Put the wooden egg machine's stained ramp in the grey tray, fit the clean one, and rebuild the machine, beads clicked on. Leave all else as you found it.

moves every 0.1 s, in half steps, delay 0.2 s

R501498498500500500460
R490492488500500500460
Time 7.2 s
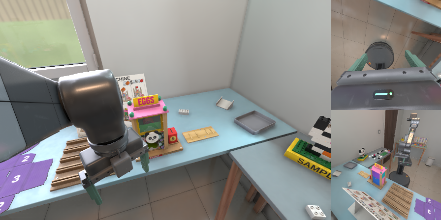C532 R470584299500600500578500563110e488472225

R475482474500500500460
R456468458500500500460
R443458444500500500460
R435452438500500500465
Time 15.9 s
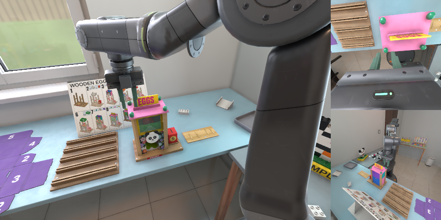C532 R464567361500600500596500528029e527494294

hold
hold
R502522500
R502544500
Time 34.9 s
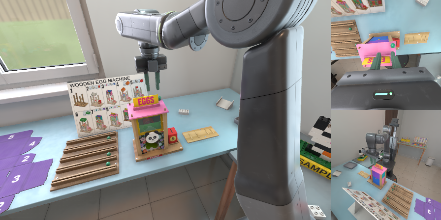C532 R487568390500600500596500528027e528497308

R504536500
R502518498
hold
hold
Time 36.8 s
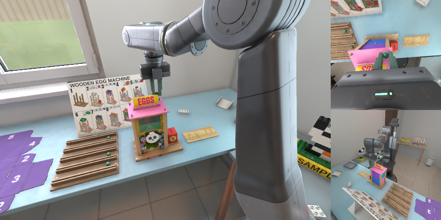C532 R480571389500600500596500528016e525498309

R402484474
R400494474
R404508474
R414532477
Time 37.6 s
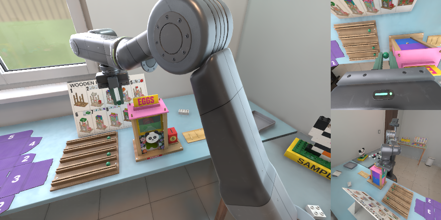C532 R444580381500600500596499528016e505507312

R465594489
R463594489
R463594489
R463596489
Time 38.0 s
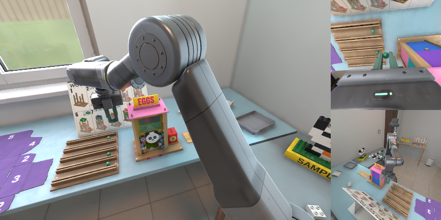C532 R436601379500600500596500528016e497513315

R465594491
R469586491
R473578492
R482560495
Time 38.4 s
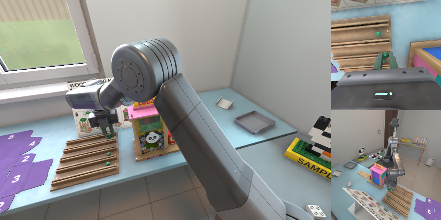C532 R428622377500600500596500528016e487523318

R494540498500502500511
R500518498
hold
hold
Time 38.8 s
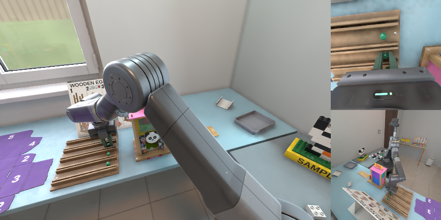C532 R425632376501600500596499527027e483527319

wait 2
R504472500500498500500
R506444498500496500500
R516420499500486502500
R526410498500474500504
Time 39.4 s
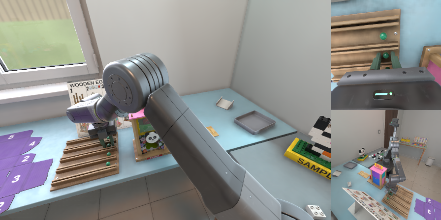C532 R425626376500600500596500529027e485525318

R534412499500466500500
R536422499500464500500
R538428499500462500500
R538430499500462500500
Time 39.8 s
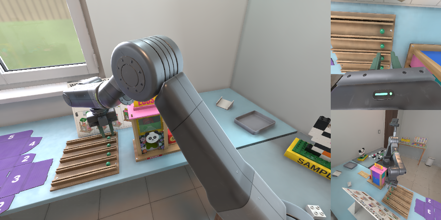C532 R431610376500600500588500547027e493516315

R538430499500462500500
R538430499500462500500
R538428499500462500500
R538428499500464498500
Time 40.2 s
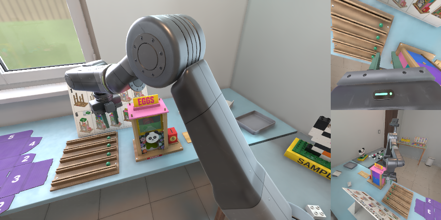C532 R439593376500600500569500572031e501509311

R538428499500464498500
R538430499500462500500
R540428497500462500500
R540430497500462500500
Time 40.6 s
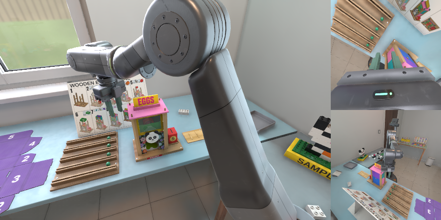C532 R447578376500600500546500589031e509504308

R542434499500462500500
R544440499500462500500
R550450498500462500500
R556462498500464500500
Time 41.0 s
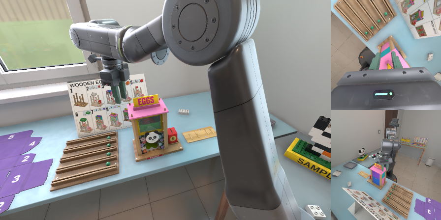C532 R455566376500600500522500597031e516500305

R566482499500464498500
R568504499500462498500
R560526499500464500500
R546540498500468500500
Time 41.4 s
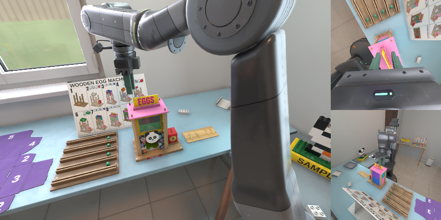C532 R469560376500600500491500600031e524496302

R530554498500478500500
R518562497500486500500
R510556499
R504542500500498500500
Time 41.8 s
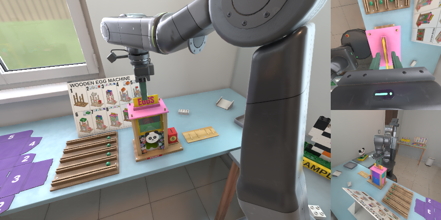C532 R476571376500600500473500596031e527495301

R502522500
hold
hold
R500496498500500500468
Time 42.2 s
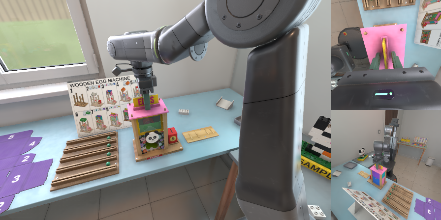C532 R476578376500600500472500596031e526495302

hold
hold
hold
hold
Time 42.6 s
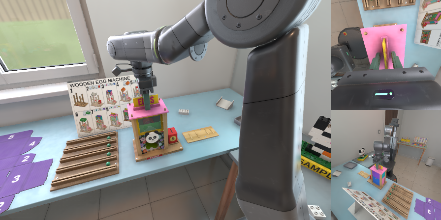C532 R476577376500600500472500596023e526496302

hold
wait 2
R502486498
R500470498
R494454496
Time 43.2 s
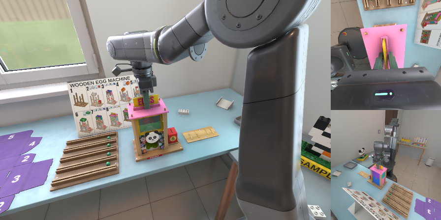C532 R476577376500600499472501596015e526495301

R481446492
R453458484
R426476478
R408490473
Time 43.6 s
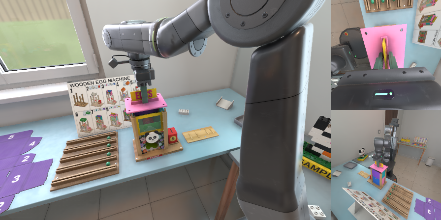C532 R473567375500600500472500596015e525496301

R402500470
R402510470
R404518470
R408534473
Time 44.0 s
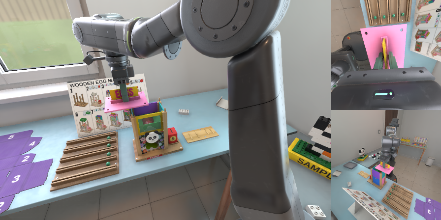C532 R450567369501600500472500596015e514500302

R416548473
R424560476
R429568478
R431572479
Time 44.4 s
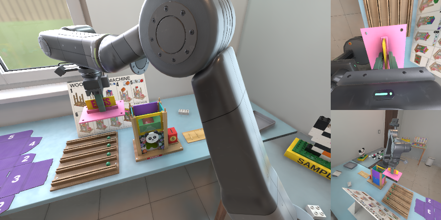C532 R431577363501600500472501596015e501506304

R431572479
R431572479
R431572481
R431572481
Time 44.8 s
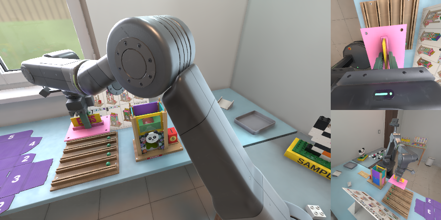C532 R417591359501600500472501596015e489515305

R431572479
R433572479
R433572479
R439570481
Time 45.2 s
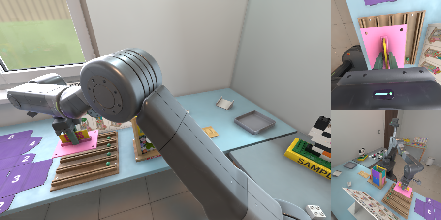C532 R400609355501600500472501596015e476528306

R451564484
R471550490
R486536495502500502517
R498518498
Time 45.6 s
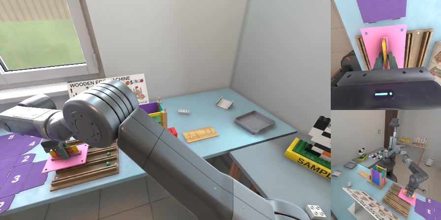C532 R389624351500600500472500596015e466540306

R500504498500500500500
R502500498
hold
hold
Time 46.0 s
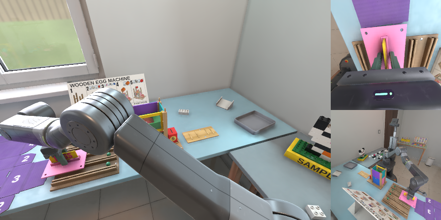C532 R389626351500600500472500596032e465541306

hold
hold
hold
R502472500
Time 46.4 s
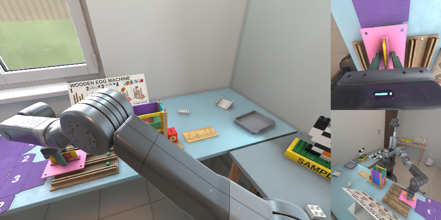C532 R389626351500600500472500596032e465541306

R502444500
R504416498
R508402501
R531404511
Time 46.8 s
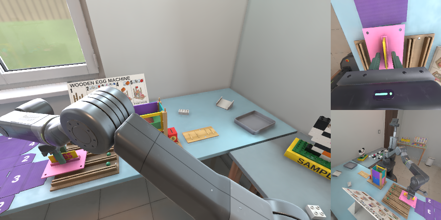C532 R389616351500600500472500596032e467538305

R556418523500500500487
R578434530
R588446533
R592450535
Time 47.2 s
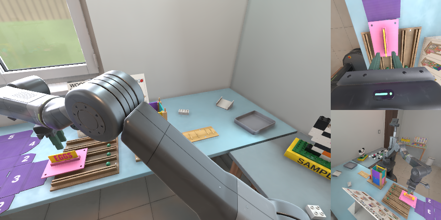C532 R397600355500600500472500596032e477527306

R591452535
R591452535
R593452535
R593452535
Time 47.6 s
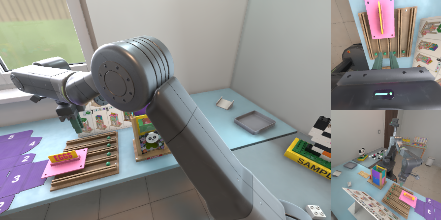C532 R416590363500600500472500596019e491514307

R593452535
R591452535
R591452535
R593456535
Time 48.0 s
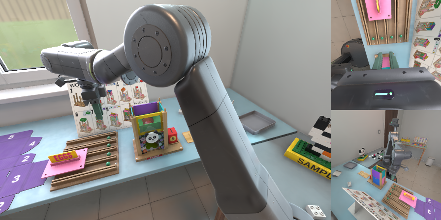C532 R436580371500600500472500596019e504506307

R595460538
R597470538
R597480538
R588500533
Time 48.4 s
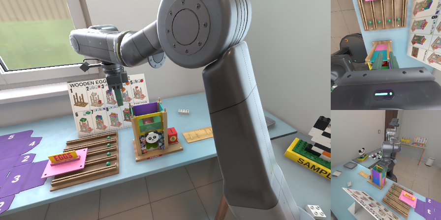C532 R456571379500600500472500596019e515501307

R570520526
R541546515
R518562505
R506556500
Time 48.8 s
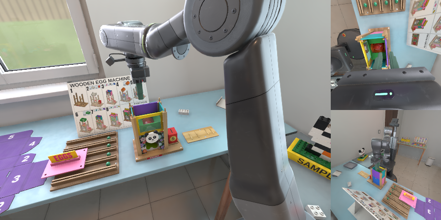C532 R472573386500600500472500596019e521499309

R502538498
R502518498
hold
hold
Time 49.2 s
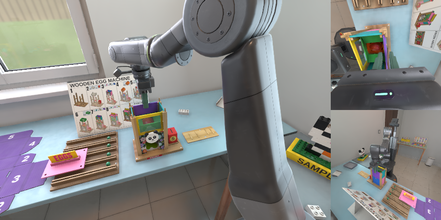C532 R473584386500600500472500596019e520500310

R502498498500500500481
hold
hold
hold
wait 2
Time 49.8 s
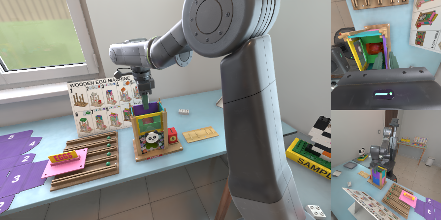C532 R473584386500600500472500596003e520500310

hold
hold
R500480498
R500458498
R502428498
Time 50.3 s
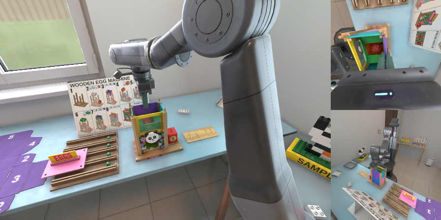C532 R473583386500600500472500596003e520500310

R502406498
R502394498
R500392498
R492400495
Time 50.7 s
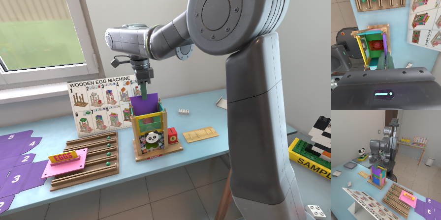C532 R473567386500600500472500596003e522498308

R481412490
R453444480
R424474472
R405496464
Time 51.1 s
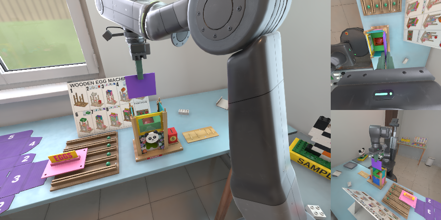C532 R470547385500600500472500596003e520499308

R401508464
R409530465
R420554470
R438576475
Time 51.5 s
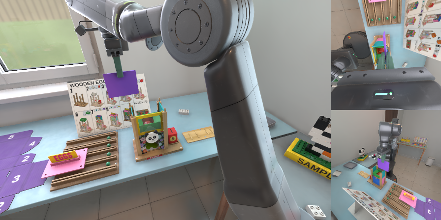C532 R450547378501600500472500596003e508504309

R453592482
R465598485
R469600488
R469600486
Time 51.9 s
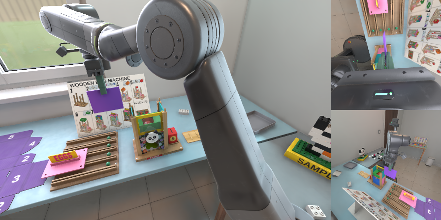C532 R436568373501600500472500596003e502507308

R469600486
R469600488
R469598488
R473590488
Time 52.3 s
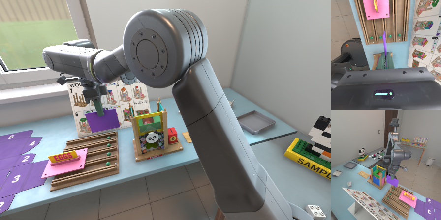C532 R429587371501600500472500596003e496512310

R481578490
R488558495
R494538498
R500516498
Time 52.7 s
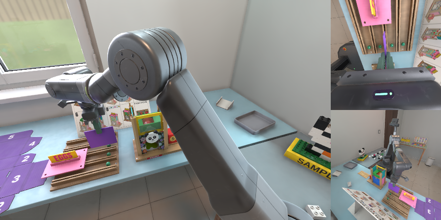C532 R424606369500600500472500596003e489517311

R502504498
hold
hold
R502510498
